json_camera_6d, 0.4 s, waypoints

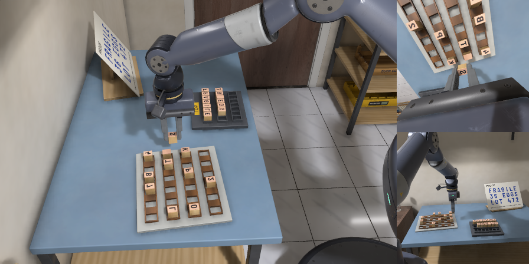R -65 6 924, 2 75 66, -99 8 -7, 21. Camera 698, -1 -75 -67
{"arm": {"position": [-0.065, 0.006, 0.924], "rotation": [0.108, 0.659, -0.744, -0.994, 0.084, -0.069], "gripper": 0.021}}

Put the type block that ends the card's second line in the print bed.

{"arm": {"position": [0.032, -0.057, 0.993], "rotation": [0.060, 0.662, -0.747, -0.998, 0.054, -0.033], "gripper": 0.011}}
